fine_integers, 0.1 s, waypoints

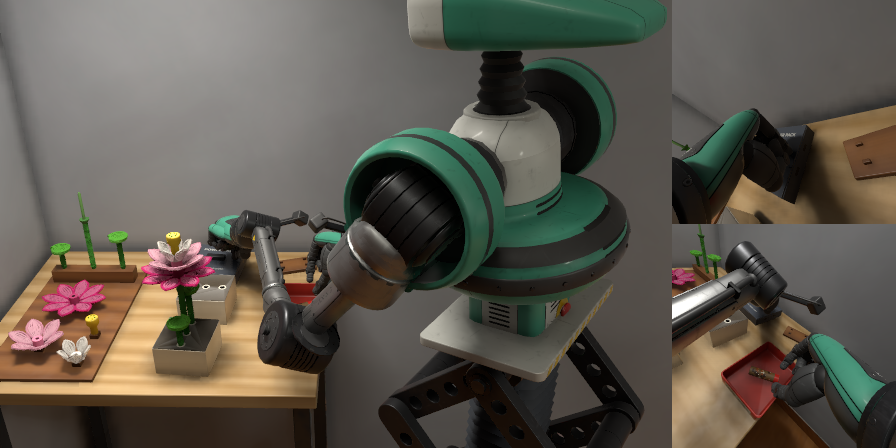R 375 5 80, 26 24 -94, 84 -53 9, 13, tips 15 27 125, 15 66 126, 6 43 74, -10 40 66, -22 39 60. L 618 -25 41, 34 -10 -94, -86 37 -35, 0, tips 21 -44 80, 17 -47 124, 6 -44 74, -10 -40 66, -22 -38 60. Base. Camera -361 885 800, 54 -70 -46, -80 -61 -2
37468,518,8003,-26216,-14696,-5318,1275,1506,2685,12463,1488,6604,12551,631,4316,7371,-967,3995,6571,-2157,3941,5965,61831,-2516,4079,-15990,23958,-4032,0,2103,-4383,8031,1739,-4658,12412,622,-4355,7431,-1021,-3996,6599,-2228,-3838,5977,0,0,0

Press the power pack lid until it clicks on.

37649,524,7911,-26113,-14789,-5258,1318,1496,2706,12460,1475,6537,12539,623,4331,7397,-968,3998,6564,-2124,3948,5906,61941,-2359,2682,-15960,24071,-3844,0,2124,-4445,8048,1639,-5058,12512,595,-4346,7493,-1030,-4013,6632,-2196,-3847,6017,38,-26,9
